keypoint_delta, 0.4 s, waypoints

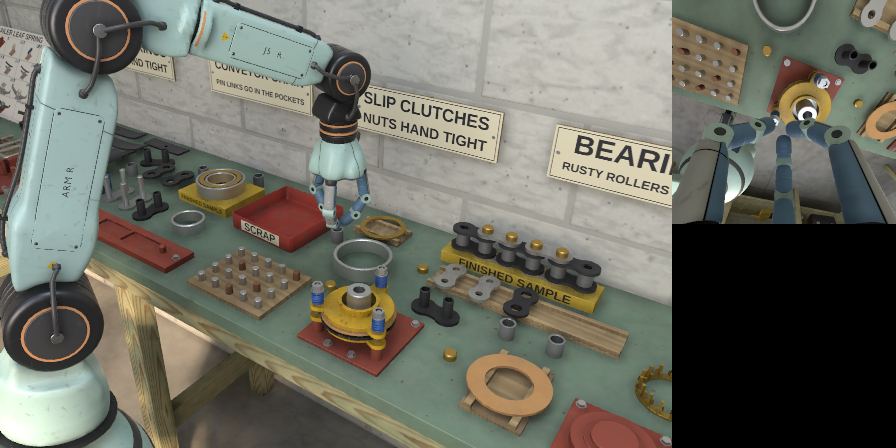R 5 495 890, 0 100 0, 68 0 -73, 12, tips 0 -20 144, 10 6 143, -10 5 143. Base. Camera 707, 0 49 87, 100 0 0

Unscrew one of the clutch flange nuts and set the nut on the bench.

R520502476521500522478500476t500499502i508506504m492506504 B500500500
